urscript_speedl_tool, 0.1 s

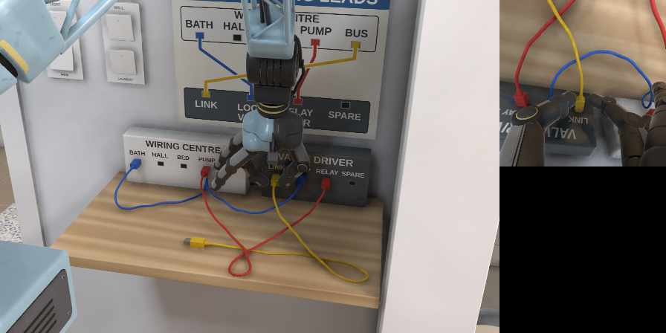R 50 556 1078, 3 96 29, -100 0 9, 17, tips 0 -22 175, 30 112 167, 0 18 177, -30 112 166. Camera 626, 0 44 90, 100 -1 0

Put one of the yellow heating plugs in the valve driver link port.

speedl(in_tool([0.006, 0.001, 0.006, 0.00, 0.00, 0.00]), a=5)
rq_move(225)
set_thumb([0.000, 0.000, 0.000])
set_index([0.000, 0.000, 0.000])
set_middle([0.000, 0.000, 0.000])
set_ring([0.000, 0.000, 0.000])
